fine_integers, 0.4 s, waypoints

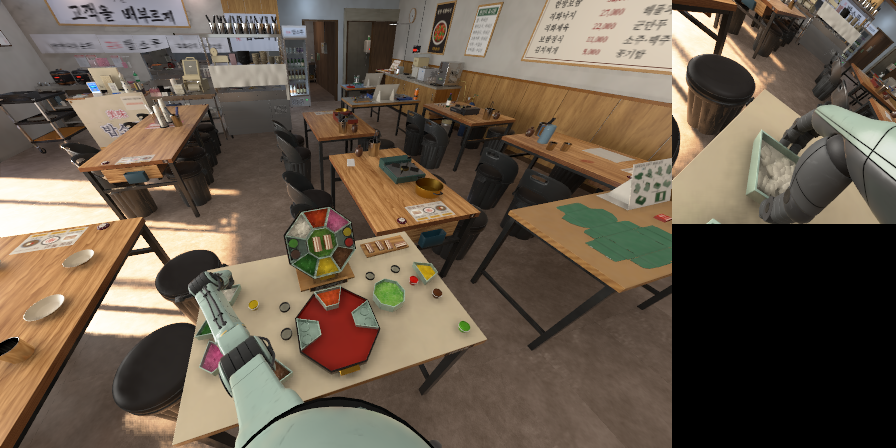R 646 490 839, 0 1 -100, 96 29 0, 76, tips 20 8 149, 31 104 150, 8 103 150, -13 50 71. Base. Head 1 40. Camera 115 2 1684, 77 1 -64, 2 -100 0
64606,48960,83940,-18741,-25179,-86,7615,1979,825,14892,3069,10359,15011,815,10341,14977,-1332,4956,7125,0,0,0,190,6978

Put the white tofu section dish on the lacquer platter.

64608,48892,86271,-18753,-25189,-112,6110,2010,2411,14830,3000,9602,15008,801,9483,14885,-1331,5025,6862,4,0,-4,188,7007
